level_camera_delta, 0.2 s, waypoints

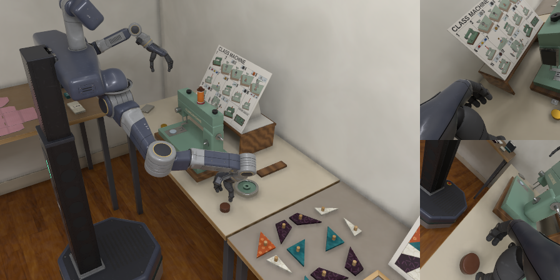R 66 1026 1150, 5 100 1, -57 2 82, 58, tips 15 10 124, 24 83 125, 6 83 126, -10 40 66, -21 39 60. L -248 827 1891, 3 99 -11, -100 3 -4, 69, tips 15 -5 124, 21 -89 126, 4 -89 126, -13 -89 122, -27 -89 109. Base. Camera 1879, 0 56 83, 100 -1 0

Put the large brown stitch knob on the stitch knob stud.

R504506490499503504499t500500500i500500500r500501499l500500500 L499500501500499500499t500500500i500500500m500500500r500499500l500501500 B500500500
